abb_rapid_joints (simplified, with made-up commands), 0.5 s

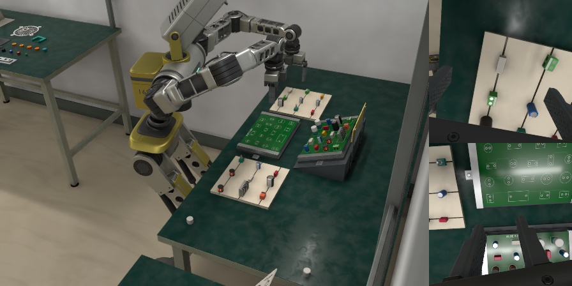R joints 124 12 -107 92 -57 82 -106, 402 2 1016, 0 0 -100, 3 100 0, 36. L joints 83 77 -84 96 88 -89 -82, 417 431 876, 0 0 -100, 98 -20 0, 110. Torso joints 343. Base. Camera 628 -1536 1936, -23 78 -59, 97 25 -5
T_ROB_R: MoveAbsJ [124.0,12.2,-106.9,91.8,-56.8,81.5,-105.9], v10, fine, tool0;
T_ROB_R: g_MoveTo 35.9;
T_ROB_L: MoveAbsJ [83.4,76.6,-84.2,95.9,88.5,-89.4,-82.4], v10, fine, tool0;
T_ROB_L: g_MoveTo 110.0;
Set_torso [342.6];
Set_base [0.0,0.0,0.0];

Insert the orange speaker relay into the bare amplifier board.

T_ROB_R: MoveAbsJ [122.0,31.9,-117.1,107.5,-66.3,74.6,-108.1], v300, fine, tool0;
